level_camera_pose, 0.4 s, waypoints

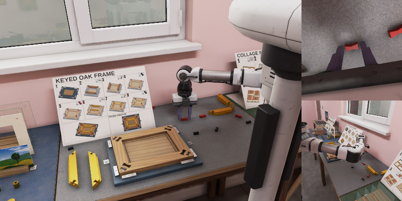R 138 593 1019, 0 100 0, 100 0 8, 40. Base. Camera 613, -2 44 90, 100 5 0
R534648505500600500600500508040 B500500500

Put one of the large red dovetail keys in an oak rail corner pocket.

R534648505501600500600499507000 B499500500
